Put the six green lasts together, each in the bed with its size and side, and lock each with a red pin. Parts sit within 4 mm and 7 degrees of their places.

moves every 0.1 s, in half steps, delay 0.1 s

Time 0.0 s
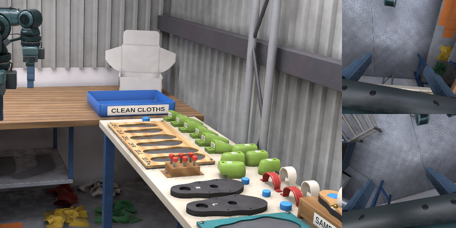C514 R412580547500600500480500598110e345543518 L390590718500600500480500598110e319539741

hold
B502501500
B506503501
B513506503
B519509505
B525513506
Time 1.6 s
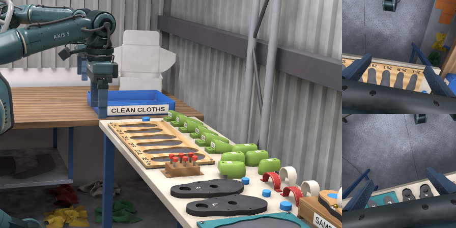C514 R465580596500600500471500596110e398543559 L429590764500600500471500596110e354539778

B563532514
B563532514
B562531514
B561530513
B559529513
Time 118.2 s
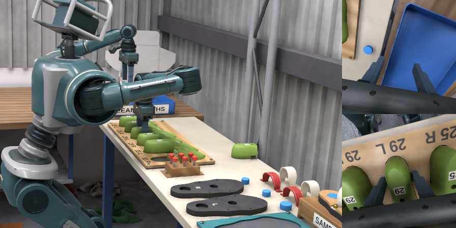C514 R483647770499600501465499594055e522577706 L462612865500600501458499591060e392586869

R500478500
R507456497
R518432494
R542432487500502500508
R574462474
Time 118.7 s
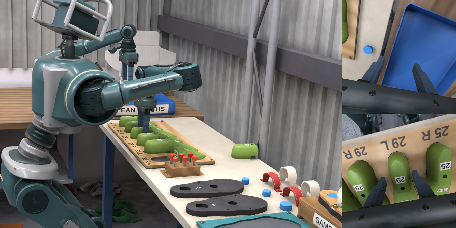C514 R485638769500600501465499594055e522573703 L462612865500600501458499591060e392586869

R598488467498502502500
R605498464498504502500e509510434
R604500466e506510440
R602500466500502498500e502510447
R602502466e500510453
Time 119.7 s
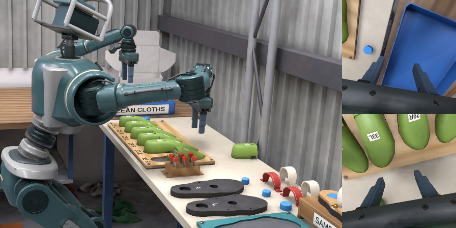C514 R539633750499600500469499595063e523578676 L462612865500600501458499591060e392586869

R602500466
R600500467e501500513
R600504467500502500500
R593510470
R575516476500502498500
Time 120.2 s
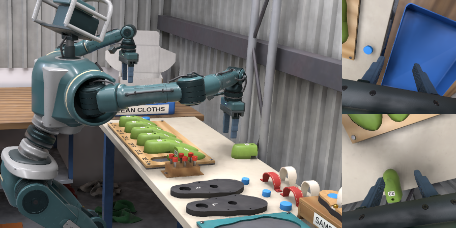C514 R567633740499600500471500596063e524580678 L462612865500600501458499591060e392586869

R550514487
R528510494
hold
hold
hold
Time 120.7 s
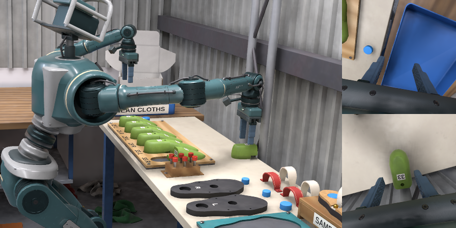C514 R579636735499600500472500596063e525583683 L462612865500600501458499591060e392586869

hold
R502522502500506500500
R501544506500512500500
R501552504
R500548502500504498500
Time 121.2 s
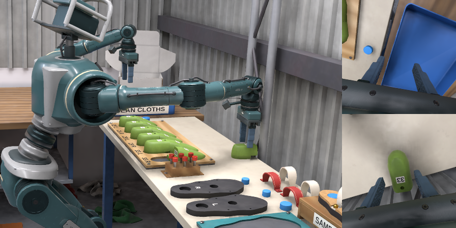C514 R579641736500600500476500597063e525585684 L462612865500600501458499591060e392586869

R500534500
R500520500500500500500
hold
hold
R500500500500500500460
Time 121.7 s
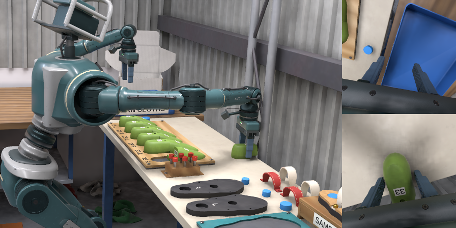C514 R579649736500600500478500597063e525589684 L462612865500600501458499591060e392586869

R500500500500500500460
R500500500500500500460
R500500500500500500490
R500498500500500500490
R500484500500500500490e498484500
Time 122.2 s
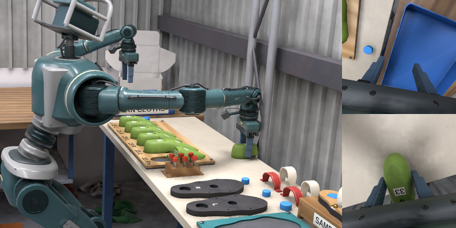C514 R579649736500600500478500597052e525589684 L462612865500600501458499591060e392586869

R500462500
R496432499
R487414495
R455430482500498500500
R421460470500494502500
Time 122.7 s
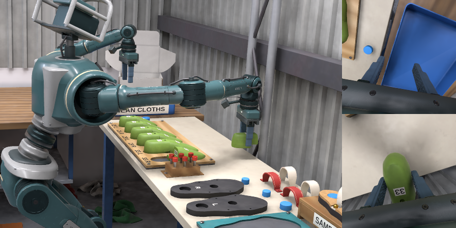C514 R578636736500600500478500598052e525582682 L462612865500600501458499591060e392586869

R404486462500494502500e482486410
R396496460e476492408
R394500459500496502500e474498418
R396502460500494502500e472502426
R398502460500496502500e470504432
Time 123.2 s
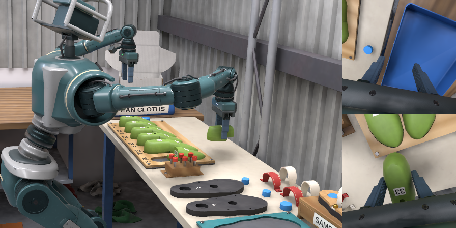C514 R552630726501600500473500596052e519579659 L462612865500600501458499591060e392586869

R398500460500496502500e469504438
R398500460500496502500
R396502460499496504500
R396502460499496504500
R398506462500494502500
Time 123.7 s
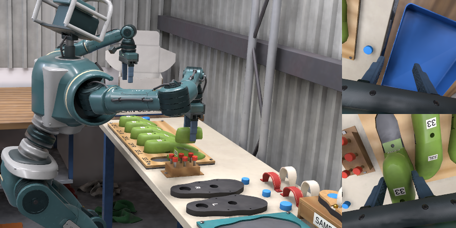C514 R524631716500600500470500595052e510581642 L462612865500600501458499591060e392586869

R419530469
R442554476500496502500
R468556489
R490542498
R500522500
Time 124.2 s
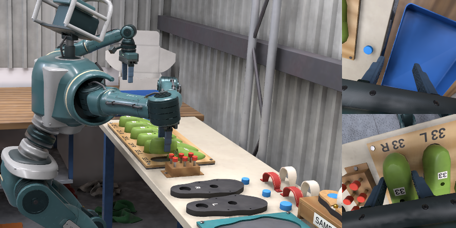C514 R505640709499600500466500594052e503586634 L462612865500600501458499591060e392586869

R500506500
hold
hold
R508506502
R514514503
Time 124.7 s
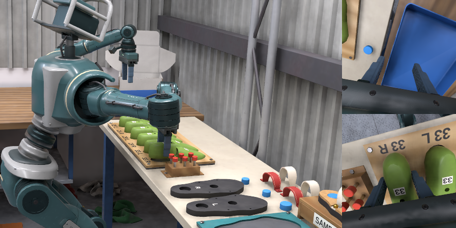C514 R505643709499600500466500594052e504587634 L462612865500600501458499591060e392586869

R510516502
R503514503e502498500
R502510502e502498500
R502506500e500496500
R500504500e500498500
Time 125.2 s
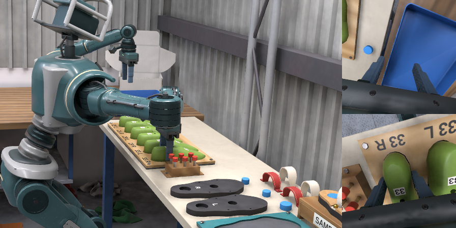C514 R507647710499600500466500594052e504587635 L462612865500600501458499591060e392586869

hold
hold
hold
R500500500500500500510
R500500500500500500508
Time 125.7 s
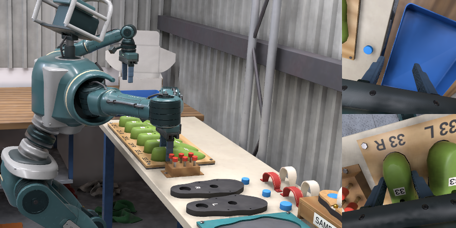C514 R507647710499600500466500594053e504587635 L462612865500600501458499591060e392586869

hold
hold
R500492500
R500478500
R501458496
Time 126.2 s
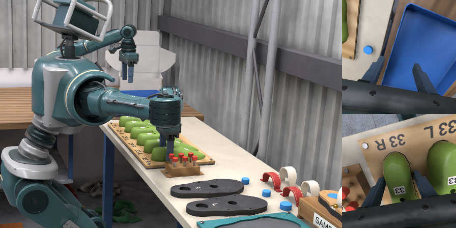C514 R507646710499600500466500594060e504587635 L462612865500600501458499591060e392586869

R502434492
R504434474500500500464
R511454445
R517480424500500500500
R521500419
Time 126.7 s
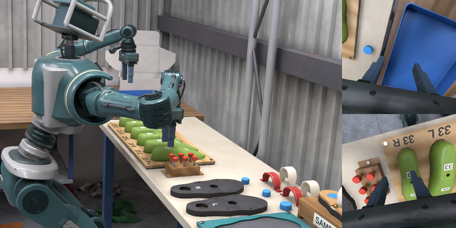C514 R508632701500600500466500594043e498586629 L462612865500600501458499591060e392586869

R518508428500500498500
R512510447
R505506470
hold
hold
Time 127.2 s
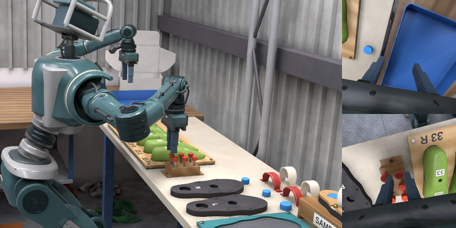C514 R511633687500600501466500594024e482593618 L462612865500600501458499591060e392586869

hold
R502510500
R502520502
R502524502
R500522500
